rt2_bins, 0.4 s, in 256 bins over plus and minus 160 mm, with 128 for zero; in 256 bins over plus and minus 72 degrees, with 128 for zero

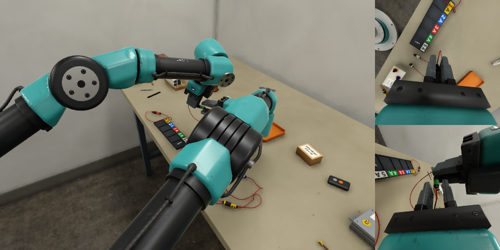R 808 -40 141, 0 100 0, 18 0 98, 23. L 796 6 156, 1 35 -94, 100 0 1, 11. Camera 165 -393 600, 67 45 -59, 54 -84 -4

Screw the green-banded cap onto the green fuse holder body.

0 126 128 135 128 48 127 193 128 128 128 128 128 128 255
